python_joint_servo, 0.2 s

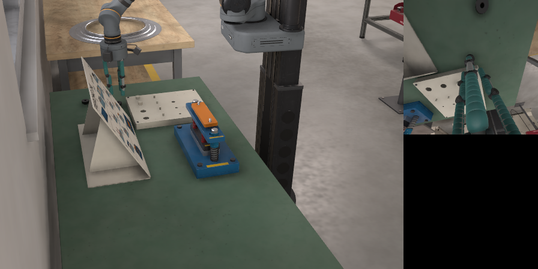R joints -54 60 63 74 -14 51 -54, 600 78 69, -2 0 -100, 57 -82 -1, 40. Torso joints 855. Base. Camera 643 1928 879, -18 -86 -48, -98 20 1
arm.servo_j([-0.942, 1.048, 1.098, 1.294, -0.241, 0.899, -0.950])
arm.gripper.move(0.040)
torso.move(0.855)
base.move(0.000, 0.000, 0.000)

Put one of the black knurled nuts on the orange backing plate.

arm.servo_j([-0.947, 1.055, 1.135, 1.287, -0.218, 0.845, -0.942])
